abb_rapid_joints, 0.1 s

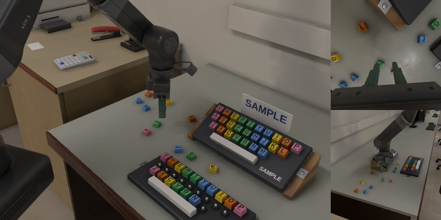R joints 28 50 85 -1 45 44, 488 -303 70, 0 -1 -100, -95 -32 0, 30. Torso joints 452. Base. Camera -381 -640 654, 79 30 -53, 35 -94 0
MoveAbsJ [27.9,50.5,84.8,-0.6,44.6,43.7], vmax, fine, tool0;
g_MoveTo 30.2;
Set_torso [452.1];
Set_base [0.0,0.0,0.0];

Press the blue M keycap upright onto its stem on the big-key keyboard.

MoveAbsJ [22.0,51.4,82.8,-0.1,45.5,68.6], vmax, fine, tool0;
